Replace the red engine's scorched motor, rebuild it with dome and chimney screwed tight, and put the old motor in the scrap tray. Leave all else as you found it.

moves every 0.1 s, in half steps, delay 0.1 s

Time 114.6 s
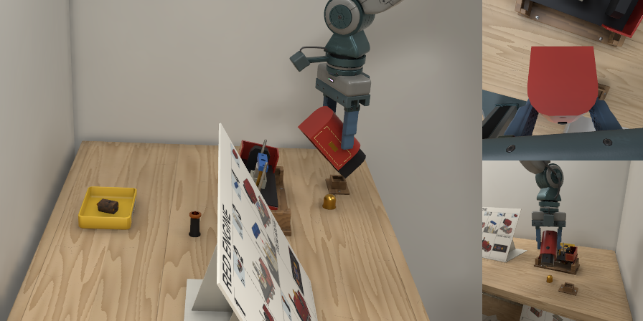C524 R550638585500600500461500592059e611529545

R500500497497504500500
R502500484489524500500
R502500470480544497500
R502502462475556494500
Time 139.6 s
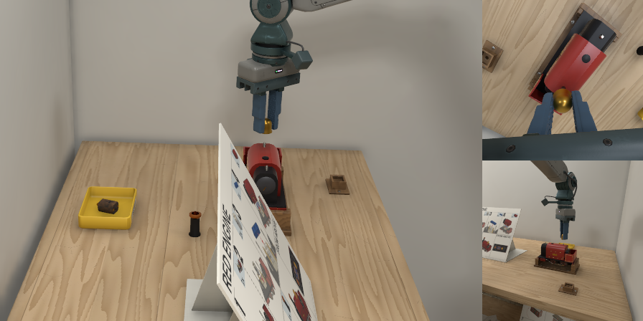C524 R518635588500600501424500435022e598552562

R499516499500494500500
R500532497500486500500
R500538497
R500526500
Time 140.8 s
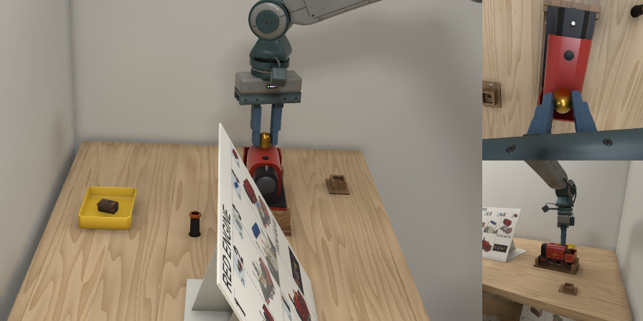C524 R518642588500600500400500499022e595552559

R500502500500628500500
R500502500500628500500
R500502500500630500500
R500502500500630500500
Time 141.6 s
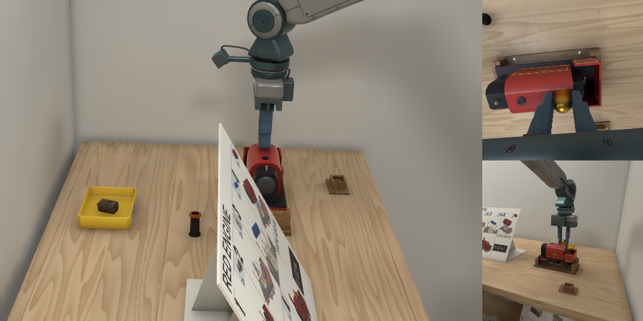C524 R518642588499600500522500598022e588548547

R501502499499628499500
R500502497500628500500e485500476
R500502497500628500500
R500502497499628499500
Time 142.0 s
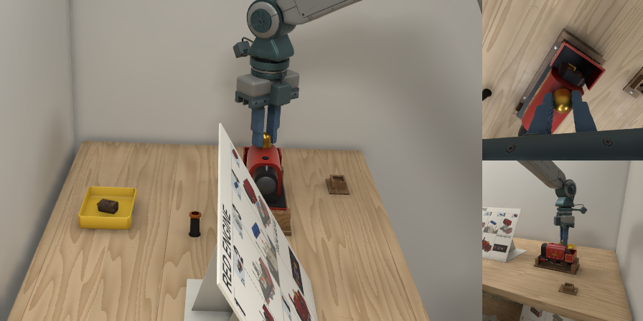C524 R518642588499600500590500544022e584548542

R500502497499628499500
R500502497500628500500
R500502497500628500500
R500502497500628500500
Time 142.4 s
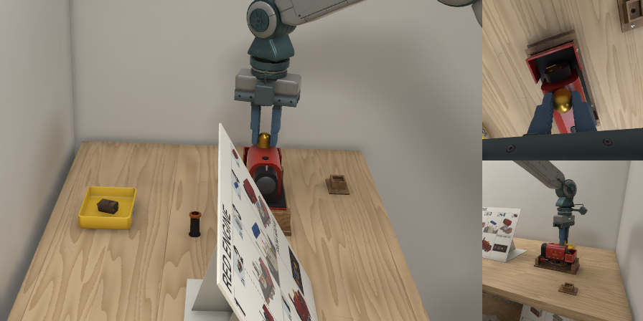C524 R518642588500600500590500457022e580549536

R500502497500628500500
R500502497500628500500
R499502496500628500500
R499502496500628500500
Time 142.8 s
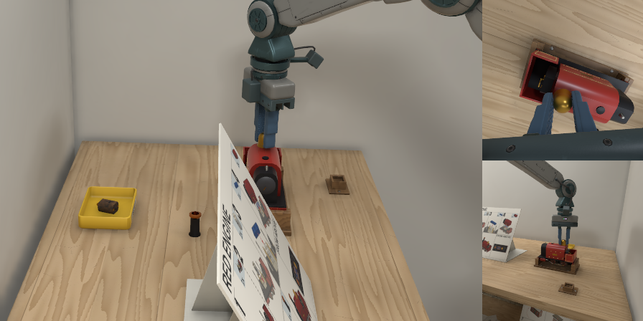C524 R518642588500600500523500403022e577551530

R499502496500620500500
R500502497500578500500
R499502499500532500511
hold
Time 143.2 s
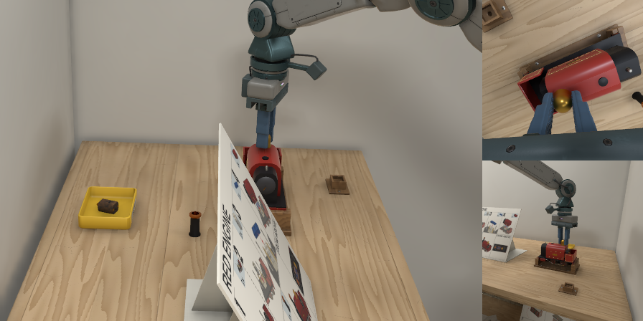C524 R518642588500600500467500406033e574553526

R499502499500500500500
hold
hold
hold
R501500501500450500500
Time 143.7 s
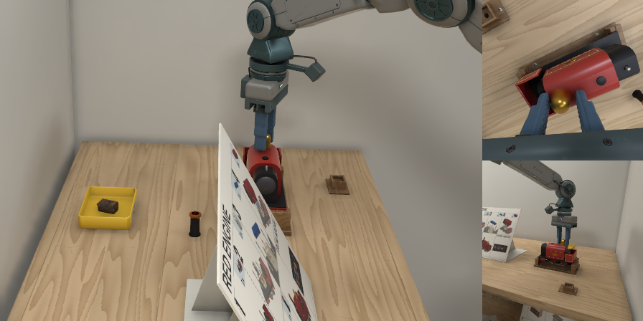C524 R518642588500600500467500406033e574554526

R501500501500400500500
R501498501500374500500e522484531
R500498500500374500500
R500498500500372500500
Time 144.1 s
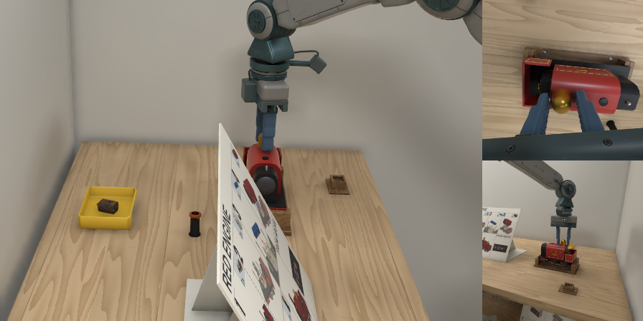C524 R518642588500600500541500409033e577551532

R500500500500372500500
R500500500500372500500
R500498500500372500500
R500498500500372500500
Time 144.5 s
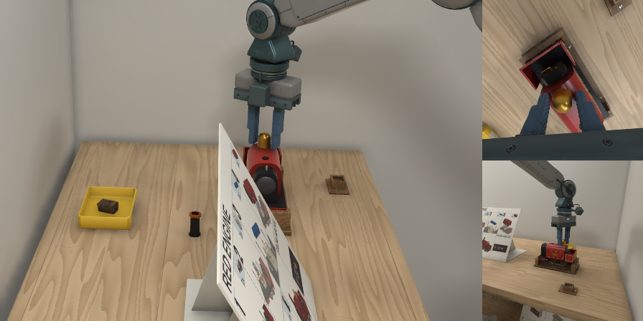C524 R518642588500600500597500475033e581549537

R500500500499372499500
R500500500499372499500
R500500500500372500500
R500500500500372500500
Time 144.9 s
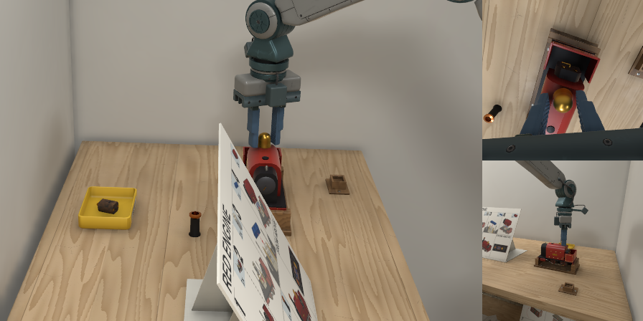C524 R518642588500600500580500560033e585549542

R501500499500372500500e522500534
R500500500500374500500
R501498501500374500500
R501500499500372500500
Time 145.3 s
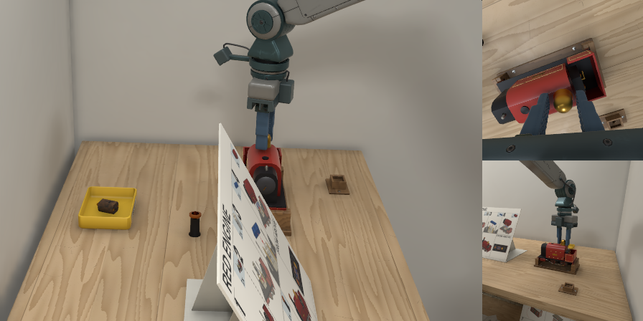C524 R518642588500600500504500600033e589549549

R500500500499372499500
R501500501499372499500
R500500500500380500500
R500500500500422500500
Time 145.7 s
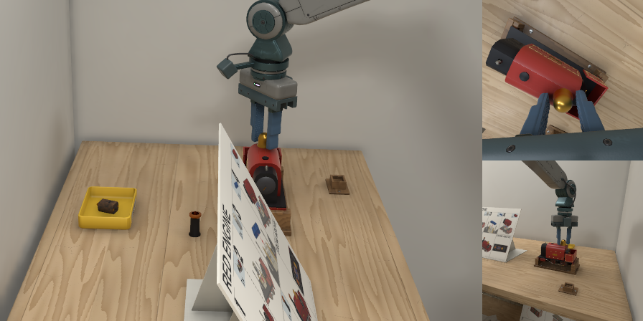C524 R518642588500600500425500566033e592550554

R500500500500468500479
hold
hold
hold
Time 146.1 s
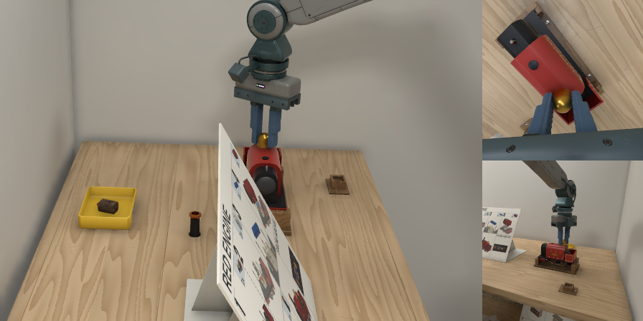C524 R518642588501600500416500555023e592551555

R500500500500508500500
R501500499500550500500
R501500499500596500500
R501500499500622500500
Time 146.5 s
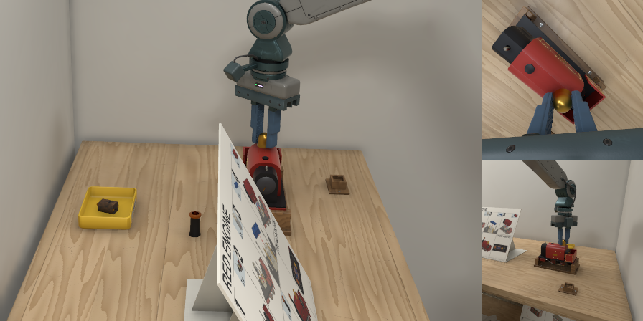C524 R518642588500600500438500579023e591550553

R501500499500628500500
R501500499500628500500
R500500497500630500500e485496476
R500500497501630499500
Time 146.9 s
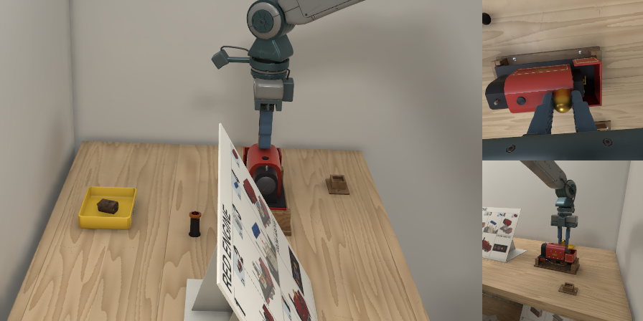C524 R518642588500600500522500597023e588549547

R500500497501628499500
R500500497500628500500
R501500499500628500500
R501500499500628500500
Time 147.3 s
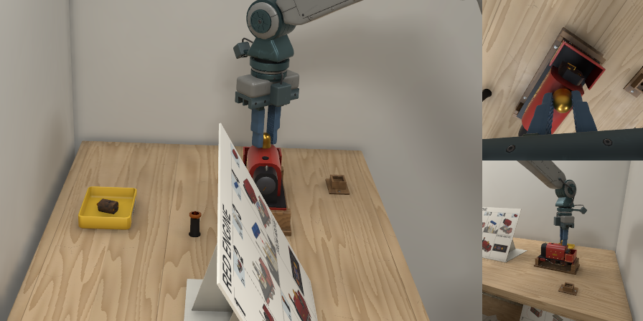C524 R518642588500600500590500543023e584549542

R500500497500628500500
R500500497500628500500
R500500497500628500500
R500500497500628500500
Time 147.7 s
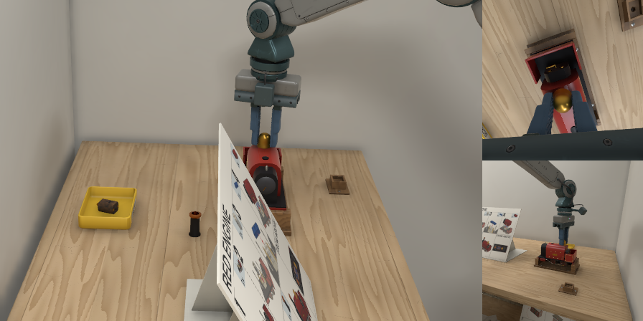C524 R518642588500600500590500457023e580549536

R500500497500628500500
R500500497500628500500
R500502497500628500500e483510477
R500502497500628500500
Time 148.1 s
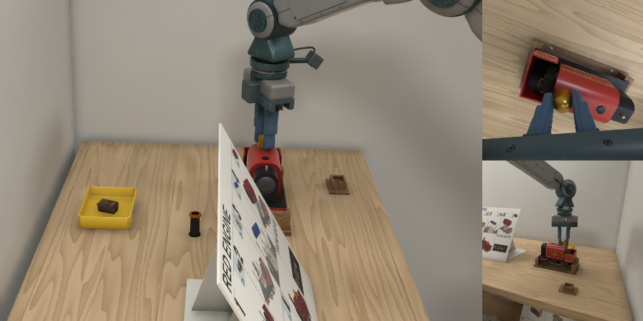C524 R518642588499600500523500403023e577551530

R500502497500620500500
R500502497500578500500
R500502497499532499510
hold
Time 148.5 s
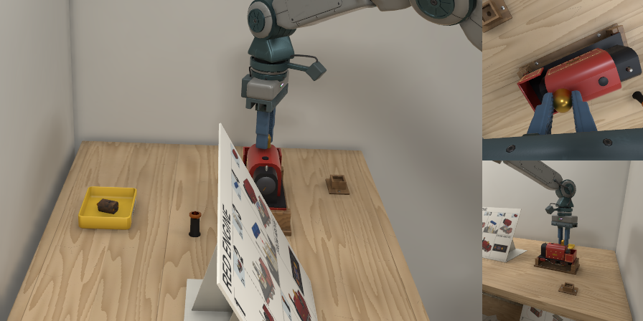C524 R518642588500600500466500406033e574553527

R500500500
hold
hold
hold
R500500500501450501500
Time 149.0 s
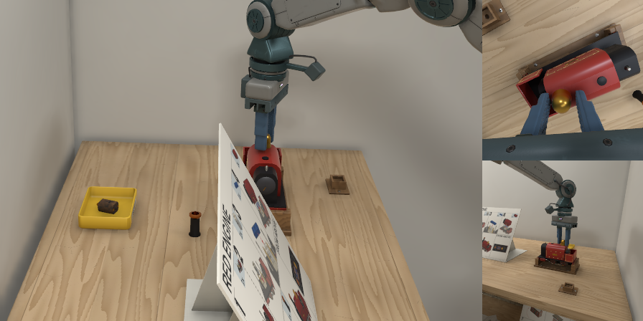C524 R518642588500600500467500406033e574553527

R500500500501400501500
R500500500500374500500
R500500500500374500500
R500498500500372500500
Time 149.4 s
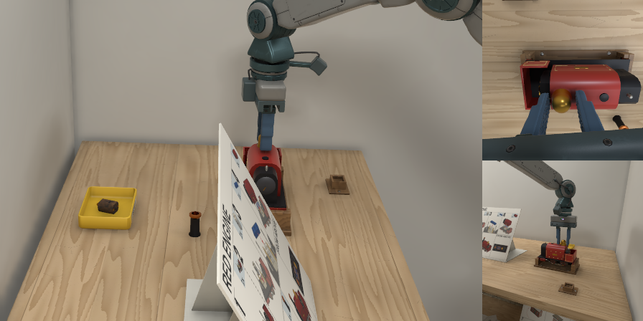C524 R518642588500600500531500405033e577551531

R503498500500372500500
R501500501500372500500
R500500500500372500500
R500498500500372500500
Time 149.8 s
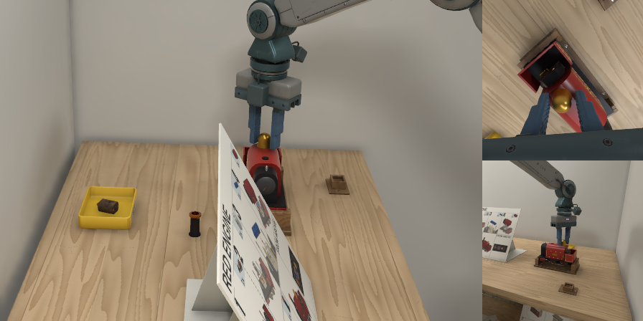C524 R518642588500600500593500464033e581549537

R500500500499372499500
R500500500499372499500
R500500500500372500500e522498534
R500498500500372500500
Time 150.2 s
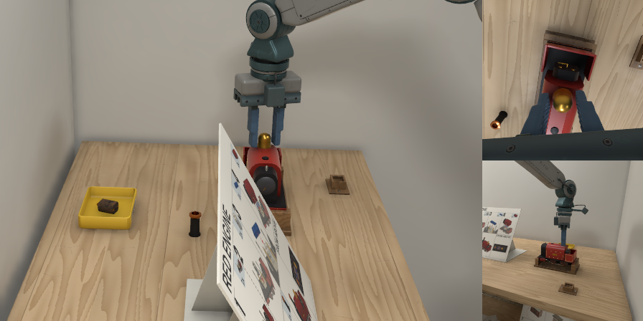C524 R518642588500600500586500551033e585549543

R501500501500372500500
R500502500500372500500
R501500499500374500500
R501498499500374500500
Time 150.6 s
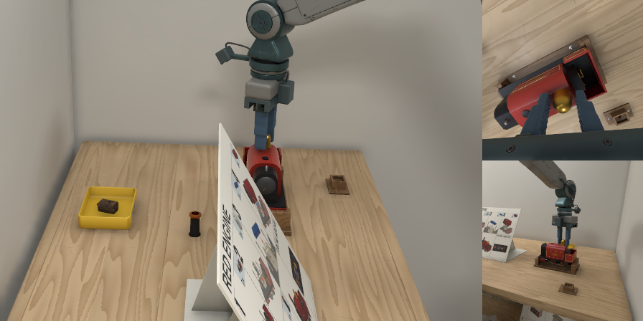C524 R518642588500600500514500599033e589549549

R500500500500372500500
R500500500500372500500
R500500500500380500500
R500500500500422500500
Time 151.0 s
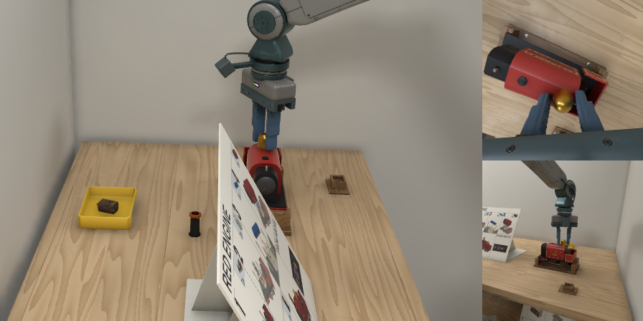C524 R518642588500600500432500574033e592550554

R500500500500468500480
hold
hold
hold
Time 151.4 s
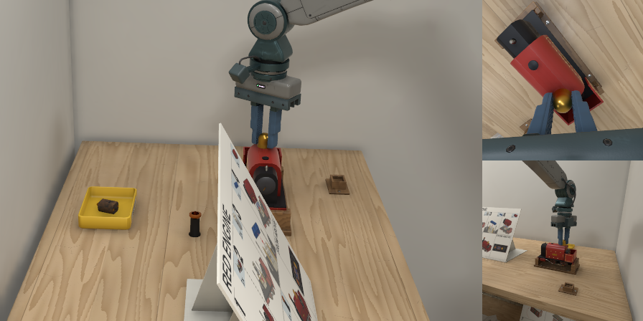C524 R518642588500600500417500555022e592550555

R500500500500508500500
R500500500500550500500
R500500500500596500500
R500500500500622500500e486494477
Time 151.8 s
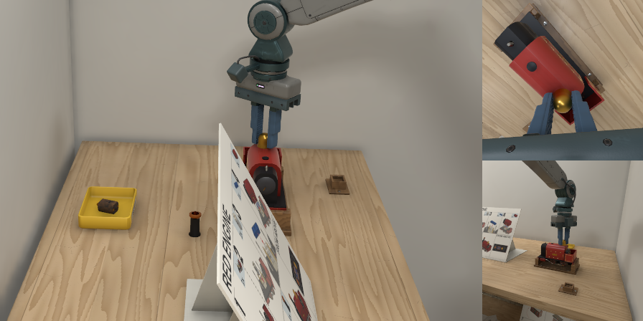C524 R518642588500600500431500572022e591550553

R500500500500626500500
R500500500500628500500
R500500500500628500500
R499500499500628500500
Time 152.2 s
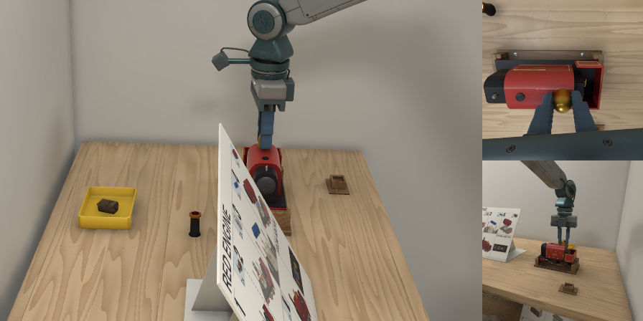C524 R518642588500600500512500599022e588549547

R499500499500628500500
R499500499500628500500
R500500500500628500500
R500500500500628500500
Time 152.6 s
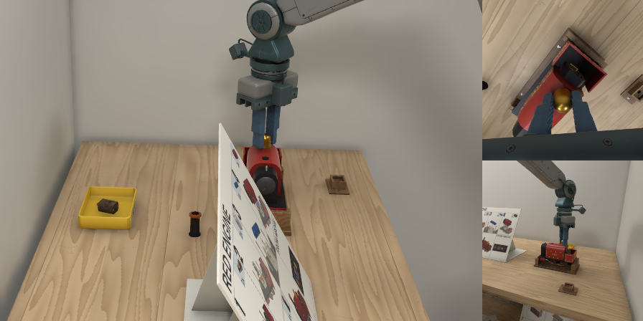C524 R518642588500600500585500553022e584549541

R500500500500628500500
R499500499500628500500e483504477
R499500499500628500500
R499500499500628500500
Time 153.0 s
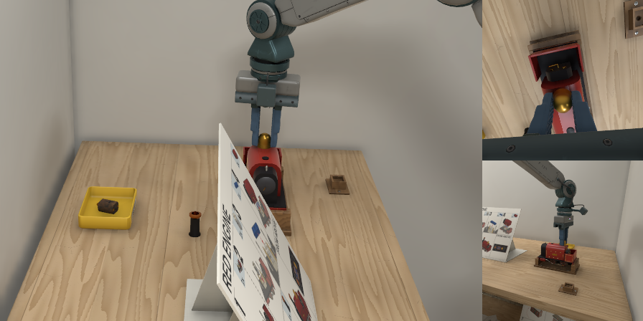C524 R518642588500600500594500467022e580549536

R499500499500626500500
R500500497500626500500
R500502497500628500500
R500502497500628500500
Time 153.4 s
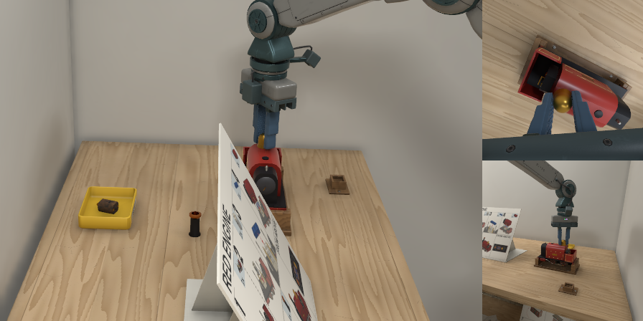C524 R518642588500600500534500406022e577551530

R500502497500620500500
R499502499500578500500
R499500499500532500511
hold
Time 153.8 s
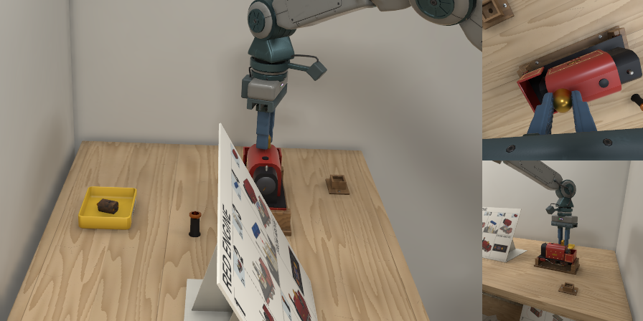C524 R518642588499600500467500406022e574553527

hold
R503500500
hold
hold
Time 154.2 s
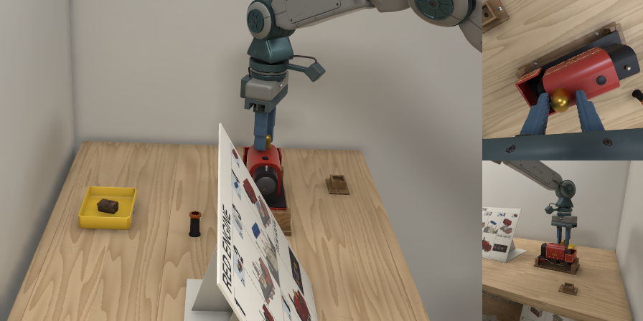C524 R518642588499600500467500406033e574553527

hold
R501500501499454499500
R501500501500406500500
R501500501500380500500
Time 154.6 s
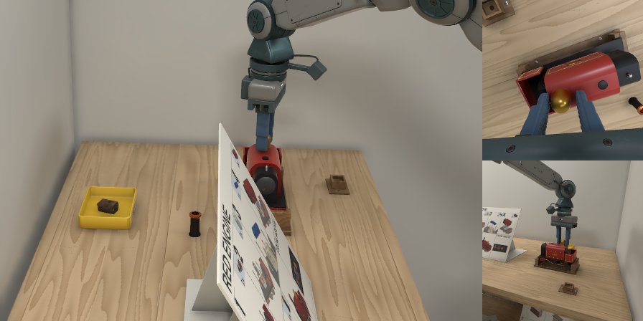C524 R518642588500600500497500400033e575552529

R499500499500380500500
R499500499500380500500
R500500500500380500500
R501498501500378500500
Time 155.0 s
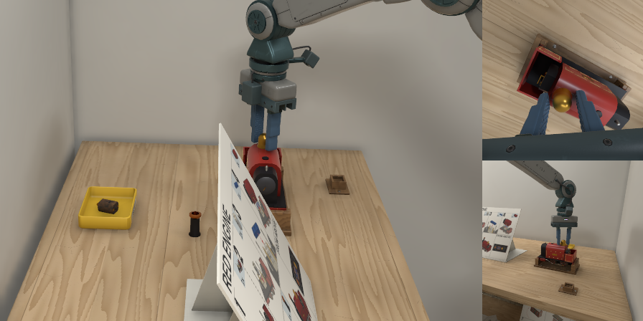C524 R518642588500600500572500431033e579550533

R500498500500378500500
R500500500500378500500e522494534
R500500500500380500500
R500500500500380500500
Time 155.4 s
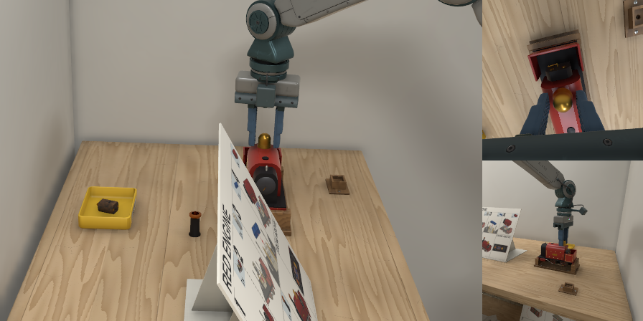C524 R518642588500600500600500509033e583549540

R500500500499380499500
R501500499499378499500
R501500501500378500500
R500498500500380500500
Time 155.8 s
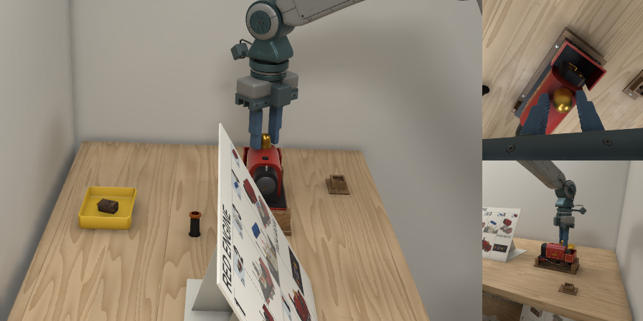C524 R518642588500600500559500581033e586549545

R500500500500380500500
R500500500499380499500
R500500500500378500500
R500500500500378500500
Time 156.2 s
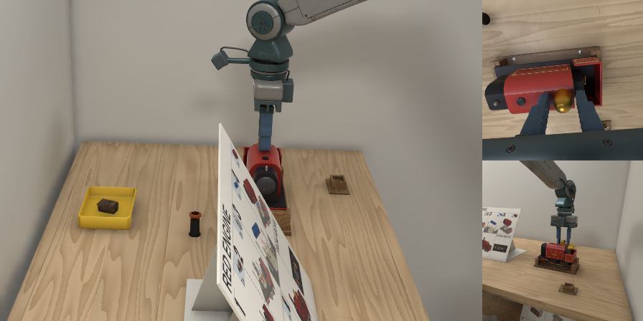C524 R518642588500600500479500598033e589549550

R500500500500380500500
R500500500500380500500
R500498500500380500500e519508534
R500498500500378500500
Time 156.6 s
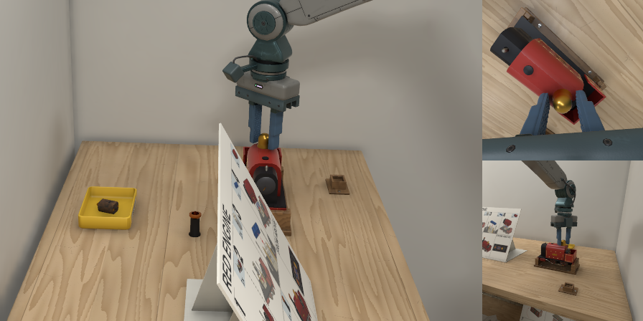C524 R518642588500600500413500549033e593551556

R501500501500386500500
R500502500500426500500
R500500500500470500480
hold
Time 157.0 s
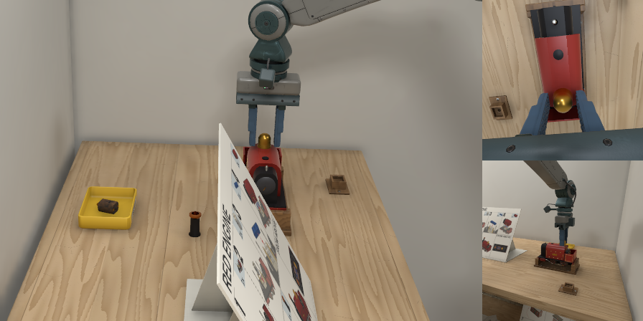C524 R518642588500600500400500497023e595552560

R500500500
hold
R500500500500508500500
R500500500500550500500
R500500500500596500500
